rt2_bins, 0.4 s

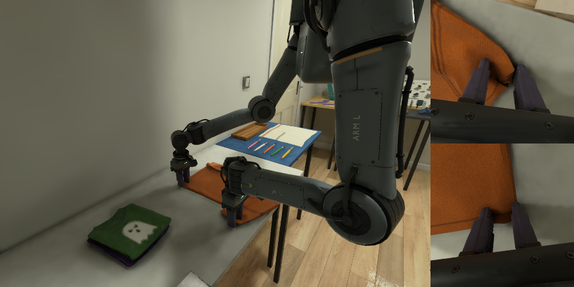R 515 -84 854, 0 0 -100, 34 94 0, 28. L 244 91 854, 0 0 -100, 34 94 0, 36. Base. Camera 144 657 1393, 26 -88 -40, -96 -27 -3

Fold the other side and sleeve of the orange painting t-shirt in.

0 128 126 129 128 129 128 213 127 125 129 129 129 128 208 128 128 128
